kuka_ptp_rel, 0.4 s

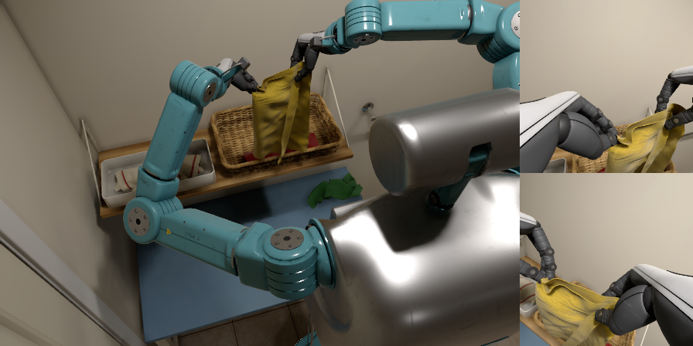R joints 126 12 -98 89 93 -64 85, 458 78 792, -3 34 -94, 100 7 0, 0, tips 16 43 122, 22 54 126, 6 53 124. L joints 66 49 -23 115 79 -88 70, 450 191 792, 5 -67 -75, -100 -7 0, 0, tips 16 -46 122, 22 -55 125, 6 -50 124. Torso joints 652. Base. Camera -244 346 1386, 60 -14 -79, -27 -96 -3

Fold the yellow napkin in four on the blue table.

R: PTP_REL {A1 -0.23, A2 -0.13, A3 -0.06, A4 -0.49, A5 0.04, A6 0.07, A7 -0.39}
L: PTP_REL {A1 0.05, A2 -0.19, A3 -0.19, A4 -0.45, A5 -0.16, A6 0.08, A7 -0.28}
SET_base({forward 0.3, left 0.0, turn_left 0.00})
